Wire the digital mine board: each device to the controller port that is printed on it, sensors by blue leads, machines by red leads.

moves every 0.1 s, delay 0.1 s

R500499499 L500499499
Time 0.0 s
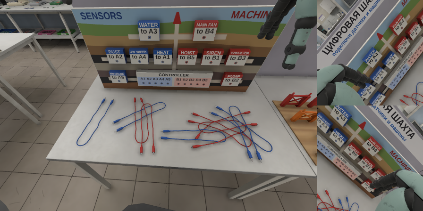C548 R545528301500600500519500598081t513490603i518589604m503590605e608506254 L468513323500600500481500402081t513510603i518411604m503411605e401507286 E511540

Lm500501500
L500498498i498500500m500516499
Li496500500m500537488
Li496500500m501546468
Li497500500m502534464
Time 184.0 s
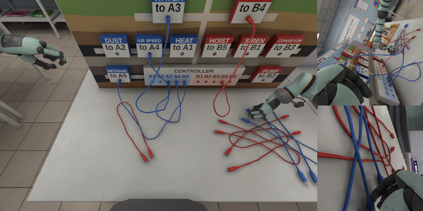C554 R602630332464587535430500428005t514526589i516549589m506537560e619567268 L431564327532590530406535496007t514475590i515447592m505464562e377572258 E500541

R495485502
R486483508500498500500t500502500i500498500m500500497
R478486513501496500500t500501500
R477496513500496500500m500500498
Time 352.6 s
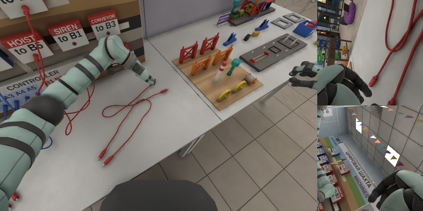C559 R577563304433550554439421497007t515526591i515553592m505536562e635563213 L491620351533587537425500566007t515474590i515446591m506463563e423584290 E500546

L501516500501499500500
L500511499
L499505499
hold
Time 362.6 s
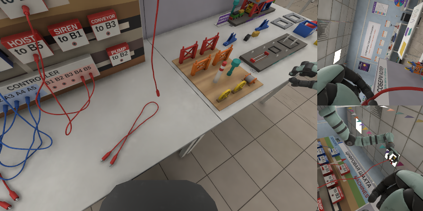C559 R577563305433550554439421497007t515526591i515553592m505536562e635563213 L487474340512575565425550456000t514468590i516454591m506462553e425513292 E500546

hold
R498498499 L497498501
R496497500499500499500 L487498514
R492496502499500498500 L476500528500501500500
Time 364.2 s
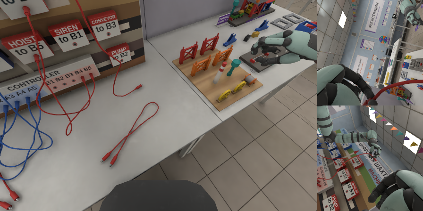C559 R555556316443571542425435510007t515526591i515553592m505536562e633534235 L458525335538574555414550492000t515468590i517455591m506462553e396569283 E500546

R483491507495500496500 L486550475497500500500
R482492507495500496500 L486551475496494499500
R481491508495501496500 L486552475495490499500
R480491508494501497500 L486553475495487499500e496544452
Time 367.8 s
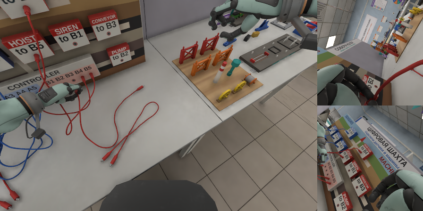C559 R534549326455586525417450524007t515526591i515553592m505536562e625535261 L428604322520580557433553449000t514468591i516454592m506462553e371582222 E500546

L482516526i502510493
L486507520t502488493i502511493
L493501511
hold
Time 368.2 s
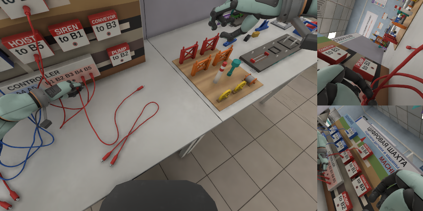C559 R534549326455586525417450524007t515526591i515553592m505536562e625535261 L421611332520580556433553448000t514468590i517455592m506462553e374586227 E500546

Lt501492496i500508496
Lt501495497i500505497
L500499499
hold
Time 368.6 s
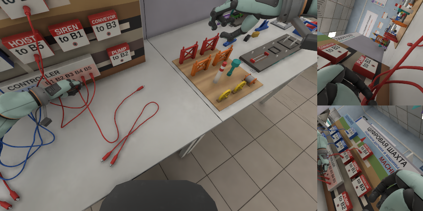C559 R534549326455586525417450524007t515526591i515553592m505536562e625535261 L421611333519580556433553447000t514468590i516454592m506462553e374586228 E500546

hold
hold
hold
hold
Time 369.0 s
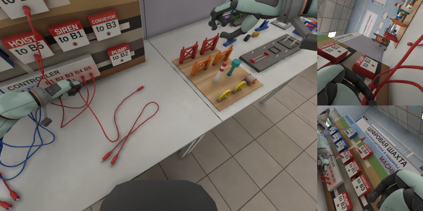C559 R534549326455586525417450524007t515526591i515553592m505536562e625535261 L420611333519580556433553447000t514468590i516455592m506462553e374586228 E500546

hold
hold
hold
hold
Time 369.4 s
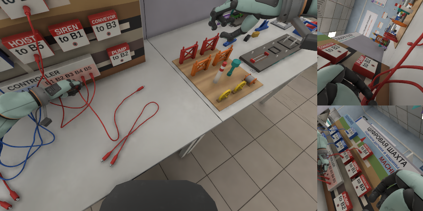C559 R534549326455586525417450524007t515526591i515553592m505536562e625535261 L420611333519580556433553447000t514468590i516455592m506462553e374586228 E500546

hold
hold
hold
hold
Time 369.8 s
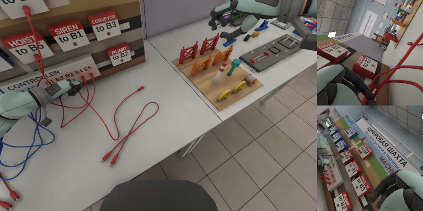C559 R534549326455586525417450524007t515526591i515553592m505536562e625535261 L420611333519580556433553447000t514468590i516455592m506462553e374586228 E500546

L497498502
L495498504
L496498503
hold
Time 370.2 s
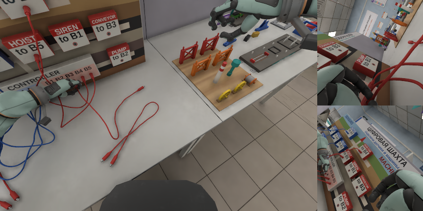C559 R534549326455586525417450524007t515526591i515553592m505536562e625535261 L419611334519581556433553447000t514468590i516455592m506462553e374586229 E500546

hold
hold
hold
hold
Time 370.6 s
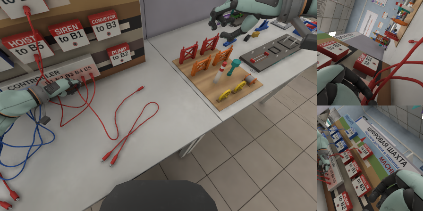C559 R534549326455586525417450524007t515526591i515553592m505536562e625535261 L419611334519580556433553447000t514468590i516455592m506462553e374586229 E500546

L501498500
hold
L501499500
hold
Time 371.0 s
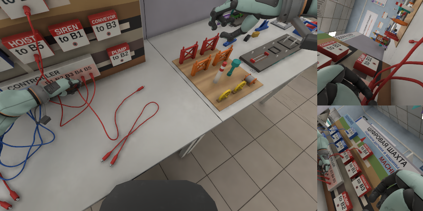C559 R534549326455586525417450524007t515526591i515553592m505536562e625535261 L419611335519580556433553447000t514468590i516455592m506462553e374586229 E500546

hold
L499498500
hold
L498498501
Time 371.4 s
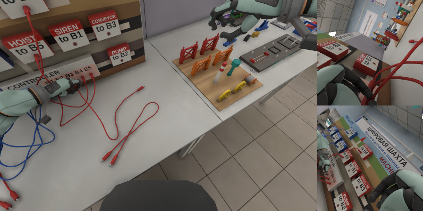C559 R534549326455586525417450524007t515526591i515553592m505536562e625535261 L419611335519580556433553447000t514468590i516455592m506462553e374587229 E500546

L497498503
L496498504
L495498505
L494498506t501493497
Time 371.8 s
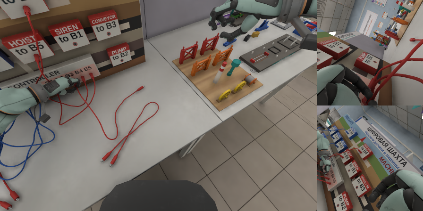C559 R534549326455586525417450524007t515526591i515553592m505536562e625535261 L418611336519581556433553447000t514468590i516455591m506462553e374587230 E500546

L494498507t501492497i501506497
Lt501491496i501508496
Lt502490495i502509495
Lt502489495
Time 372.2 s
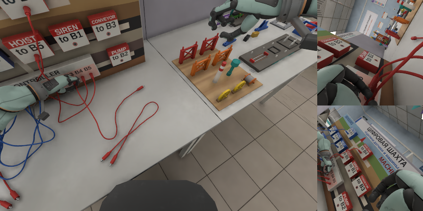C558 R534549327455586526417450524007t515526591i515553592m505536562e625535262 L416611338520581556433553448000t515468590i516455591m506462553e374587232 E500546

Lt502487494i502510494
L496498503
L496499505
L497500506
L497499506
hold
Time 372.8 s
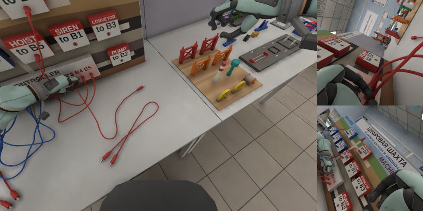C558 R534549327455586526417450524007t515526591i515553592m505536562e625536263 L416611339520580556433553448000t515468590i517455591m506462553e375588234 E500546

L498498501
L500498496
L501498496
hold
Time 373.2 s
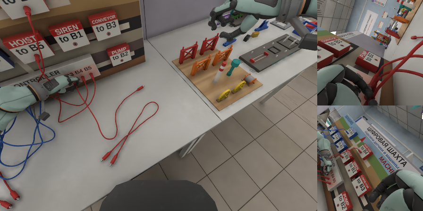C559 R534550327455586525417450524007t515526591i515553592m505536562e625536262 L416611338519580556433553447000t515468590i516455591m506462553e374587232 E500546

L501497497t501492496i501508496
Lt500495498i500505498
Lt500494497i500506497
hold
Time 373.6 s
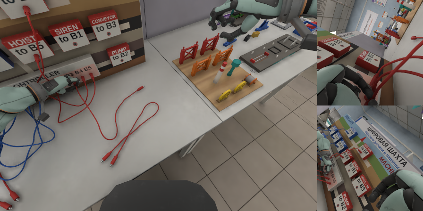C559 R534549326455586525417450524007t515526591i515553592m505536562e625535261 L417611337519580556433553447000t515468591i516454592m506462553e374587231 E500546

Lt501497498i501502498m500501503
Lt501503499i500496499m500500505
Lt500506500i499493500m500502507
Lt501506500i499493500m500501507
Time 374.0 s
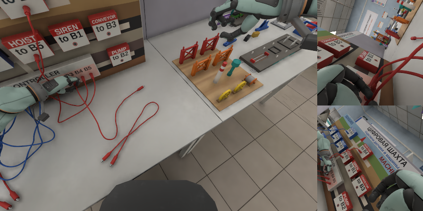C559 R534549326455586525417450524007t515526591i515553592m505536562e625535261 L417611337519581556433553447000t515470590i516452591m506463556e374587231 E500546

Lt500504500
Li500499500
hold
hold
Le494487503
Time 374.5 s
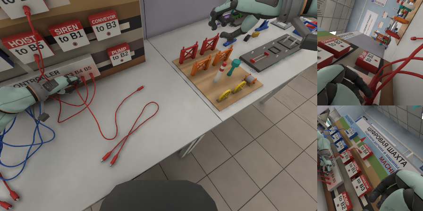C559 R534549326455586525417450524007t515526591i515553592m505536562e625535261 L417611337519580556433553447007t515474590i515447592m506464562e374587231 E500546

Le489475505
Le489473506
L500498498e492477506
L497488493e492479498
